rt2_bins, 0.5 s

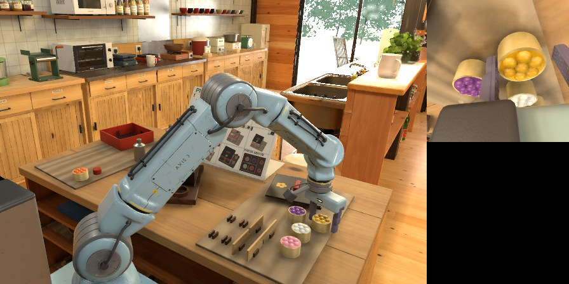R 531 -303 35, 0 0 -100, -34 -94 0, 61. Base. Camera -305 -529 563, 77 53 -36, 57 -82 2

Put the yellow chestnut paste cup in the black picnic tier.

0 128 128 128 128 128 128 92 128 128 128
